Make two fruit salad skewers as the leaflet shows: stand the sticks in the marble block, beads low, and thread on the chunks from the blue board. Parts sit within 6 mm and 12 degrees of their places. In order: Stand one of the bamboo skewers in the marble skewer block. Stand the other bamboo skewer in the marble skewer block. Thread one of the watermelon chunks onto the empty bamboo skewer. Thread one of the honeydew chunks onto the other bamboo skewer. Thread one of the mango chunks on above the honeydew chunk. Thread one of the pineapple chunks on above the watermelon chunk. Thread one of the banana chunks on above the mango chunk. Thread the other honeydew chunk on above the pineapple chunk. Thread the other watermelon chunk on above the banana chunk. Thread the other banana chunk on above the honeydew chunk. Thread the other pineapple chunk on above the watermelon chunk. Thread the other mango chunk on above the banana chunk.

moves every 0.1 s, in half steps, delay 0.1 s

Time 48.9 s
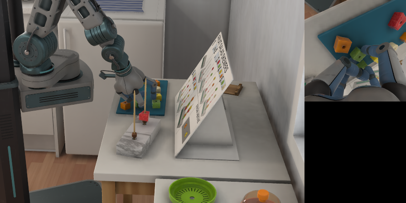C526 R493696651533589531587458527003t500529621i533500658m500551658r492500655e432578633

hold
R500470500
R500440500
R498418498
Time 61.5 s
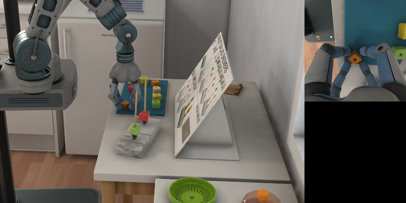C526 R480695650500600500571500429037t500472658i528500658m500528658r472500657e431578636

Rt500506500m500494500
Rt500506500i494500500m500494500r505500500
Rt500506500i494500500m500494500r505500500
Rt500506500i494500500m500494500r505500500
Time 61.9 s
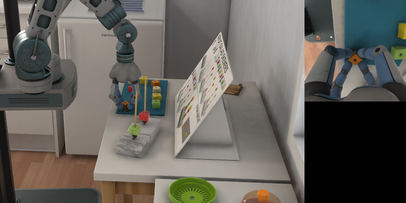C526 R480695650500600500571500429021t500481659i520500658m500521658r479500658e431578636

Rt500501499i499500499m500499499r505500500
Rt500504498i495500498m500495498r503500499
Rt500507496i491500495m500491495r507500496
Rt500506497i491500496m500491496
R500484500t500505498i493500497m500493497r505500497
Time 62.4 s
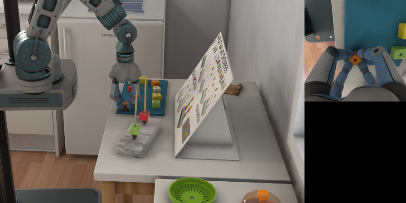C526 R480695650500600500571500429020t500482658i520500658m500521658r480500657e431578636

R500456500
R501430494
R504412484500498500500
R505402474500494502500t500505498i492500497m500492497r506500498
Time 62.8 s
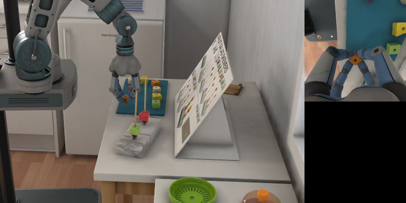C526 R480684649501600500571499430020t500482658i520500658m500521658r479500657e423575633

R507398463500492502500i491500496r507500497
R508398455500492502500t500506497m500491496
R508398451500490502500
R510400449498490502500
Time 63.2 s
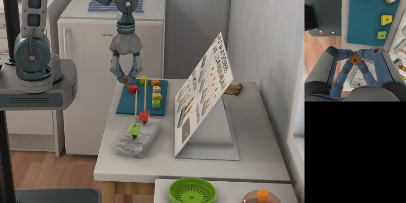C526 R482659639500600501576500435019t500482657i519500658m500520658r480500657e413574629

R511404443498490500500t500505498
R512412433500486500500
R514424421500484502500
R517444409498482502500
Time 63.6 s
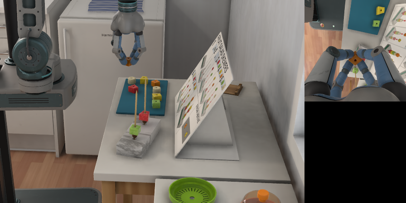C526 R484642627501600501581500441019t500482657i519500658m500520658r480500657e412574628

R519470398498480502500
R520494390498480500500
R520512388498480500500e540514469
R522524390498478500500
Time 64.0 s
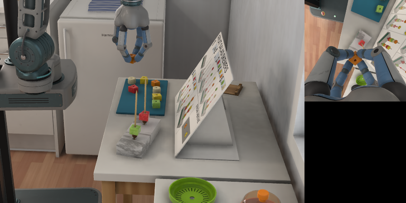C526 R488636605500600500588500453019t500482657i519500658m500520658r480500657e419575624

R520534392500478500500
R518534404498482500500
R513530425498486500500
R508518455498490498500
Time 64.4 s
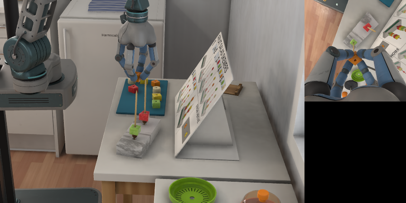C526 R491643584500600500594500466019t500482657i519500658m500520658r480500657e428579616

R504510480
R503504494
hold
hold
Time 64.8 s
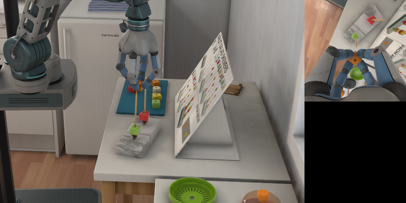C526 R492645580501600500595500469019t500482657i519500658m500520658r480500657e429580615

R496502514500502502500
R493504527
R493506527498502500500
R496510516
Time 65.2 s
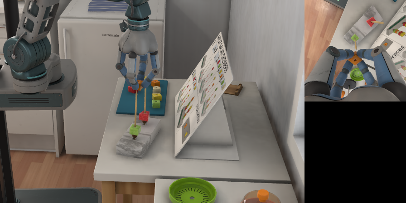C526 R491645583500600500595500468019t500482657i519500658m500520658r480500657e427579617

R499516506
R500524502
R498532502
R496538501
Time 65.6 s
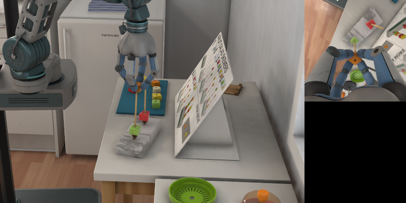C526 R491649585500600499595500468019t500482657i519500658m500520658r480500657e426579617

R494548499
R492558499
R494562499
R498562502
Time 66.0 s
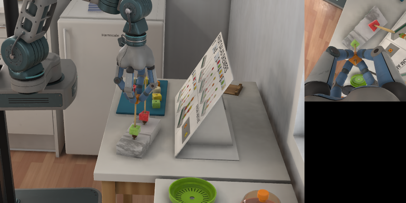C526 R489661585500600499595500468019t500482657i519500658m500520658r480500657e427580616

R502564500
R500560500e511518489
R500546500
R498528500
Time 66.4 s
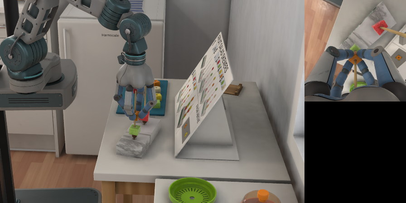C526 R489674585500600499595500468019t500482657i519500658m500520658r480500657e429583614

R500514502
hold
hold
hold
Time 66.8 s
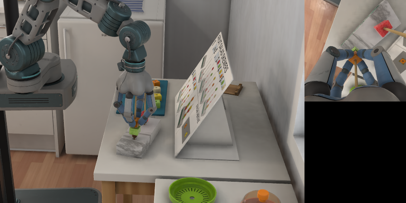C526 R489677585500600499595500468019t500482657i519500658m500520658r480500657e430583614

hold
Rt500504499i493500497m500494498r506500498
Rt500501499i498500499m500498499r502500499
Rt500499500i501500500m500501500r499500500
Rt500497500i503500500m500503500r497500500
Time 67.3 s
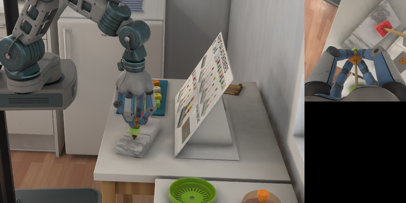C526 R489677585500600499595500468021t500481658i520500658m500521658r479500657e430583614

Rt500495500i505500500m500505500r495500500
Rt500489499i509500499m500509499r490500500
Rt500492500i507500500m500506500r494500500
Rr497500500
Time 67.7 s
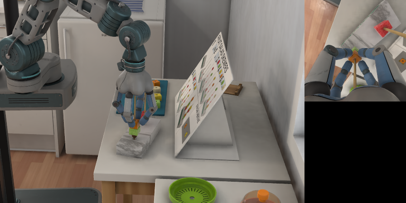C526 R489677585500600499595500468035t500473657i526500658m500527658r473500657e430583614

R500494500
R500468500
R500438500
R500412500
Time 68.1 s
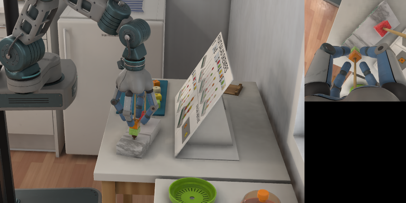C526 R489672585500600499595499468039t500471658i529500658m500529658r471500657e428581615

R502396500
R501390504502502502500
R504394515502506502500
R512424548500518500500
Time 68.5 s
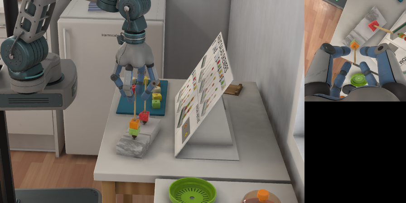C526 R490650585500600500594500467039t500471658i529500658m500529658r471500657e425578618

R520458583500530500500
R523482604500536502500
R525498604500538502500
R526522602502538500500
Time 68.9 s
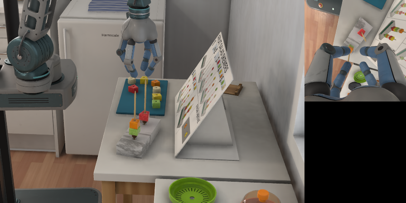C526 R494642606500600499583499444039t500471658i529500658m500529658r471500657e425576625

R524542600502536500500
R522554597502534500500e516506514
R523558594502534500500e523510513
R519560591502534500500
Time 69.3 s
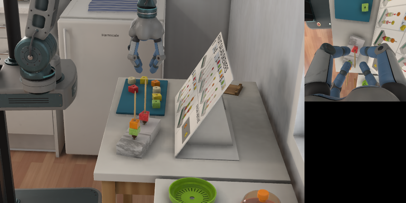C526 R499652627499600499565500424039t500471658i529500658m500529658r471500657e429576629

R521564591502534498500
R523566592500532498500
R521564591500532498500
R521564591502532498500
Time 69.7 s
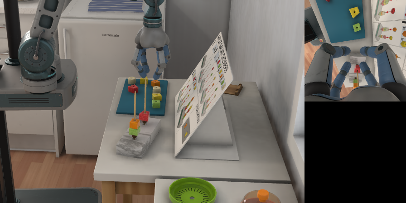C526 R504666646499600499544499410039t500471658i529500658m500529658r471500657e437578634

R521566589502532498500
R520570583502530500500
R517572573502528500500
R512566548500518498500
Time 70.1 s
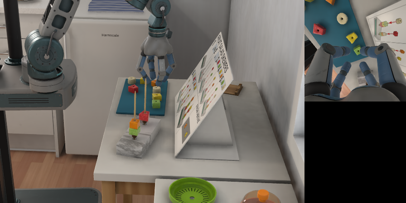C526 R508679662499600500525500403039t500471658i529500658m500529658r471500657e449582642

R505554521500508498500e522524517
R501532506
hold
hold
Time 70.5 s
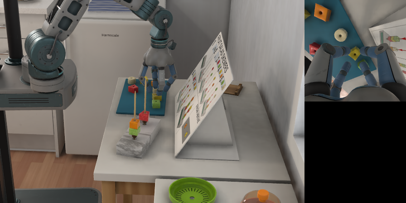C526 R509688667499600499519500402039t500471658i529500658m500529658r471500657e452585645

hold
Rt500499500i502500500m500508500r498500501
Rm500514502r498500500
Rm500517503
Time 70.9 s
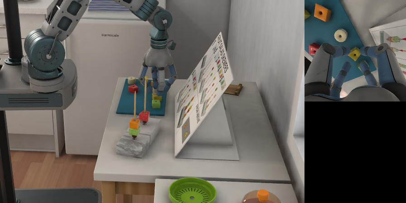C526 R509688667500600500519500402043t500470658i530500658m500533658r471500658e452585644

Rm500517503
Rm500517502
Rm500517501
Rm500518500
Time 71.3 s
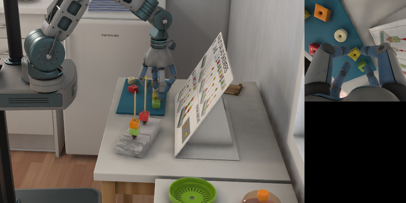C526 R509688667500600500519500402064t500470658i531500658m500553661r469500657e452585644

Rm500518499
Rm500518498
Rm500517497
Rm500514498
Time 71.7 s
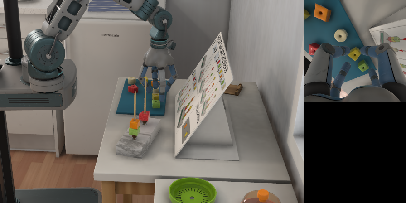C526 R509688667500600500519500402084t500470658i531500658m500573660r469500657e452585644

Rm500510498
Rm500508499
Rm500506499
hold
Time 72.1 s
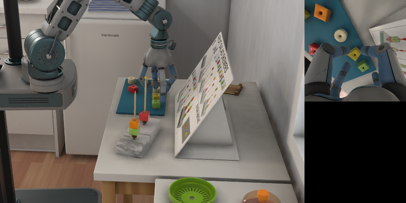C526 R509688667500600500519500402098t500470658i531500658m500587658r469500657e452585644

hold
hold
R498510498
R496518498500498500500
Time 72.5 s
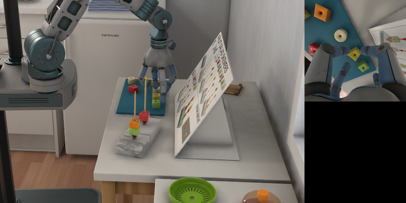C526 R509689667500600500519500402100t500470658i531500658m500589658r469500657e452585644

R498526500
R500528500
R500522500
R500512500
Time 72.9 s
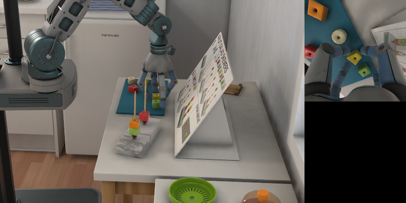C526 R509694667499600500520500402100t500470658i531500658m500589658r469500657e454587645

hold
R500500500
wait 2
Ri496500501r504500501
hold
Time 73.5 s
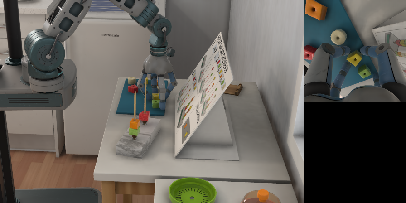C526 R508695667500600500520500402100t500470658i531500658m500589658r469500657e454587645

Ri496500501r504500501
Ri495500501r505500501
Ri494500500r506500500
Ri493500499r506500499
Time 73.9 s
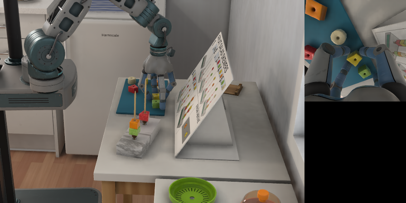C526 R508695667500600500520500402100t500470658i525500659m500589658r476500659e454587645

Ri493500499
Ri491500497r506500498
Ri490500497r509500497
Ri489500496r510500496
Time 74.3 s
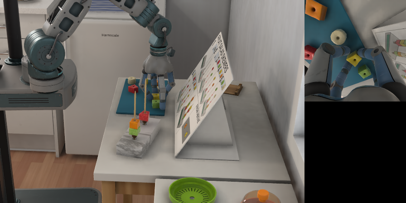C526 R508695667500600500520500402100t500470658i521500659m500589658r477500659e454587645

hold
Rr510500496
R500496500
R500472500
R500446498
R498428484500492500500
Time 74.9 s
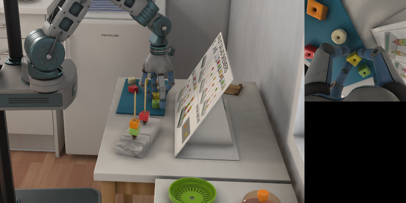C526 R508691667500600500520500402100t500470658i521500659m500589658r477500659e452585644

R496420467500484500500
R493422445500474500500
R491426430500466500500
R490428422500464502500
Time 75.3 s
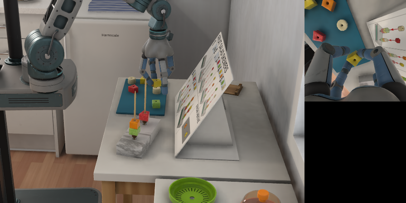C526 R507674658501600500534500406100t500470658i521500659m500589658r477500659e442580638

R490428420500462502500
R490428420500462502500
R490428422498462502500
R490428422498464500500
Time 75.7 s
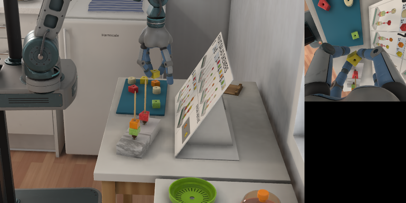C526 R505659641500600501559500419100t500470658i521500659m500589658r477500659e434577632

R490430420500462500500
R490436416500460502500
R489446412498458502500
R488470406498456502500
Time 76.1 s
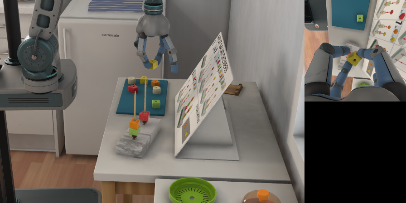C526 R502643621500600500582500443100t500470658i521500659m500589658r477500659e430576627

R488494404500456500500e498512471
R492514422500464500500
R492520449498474500500
R499514476
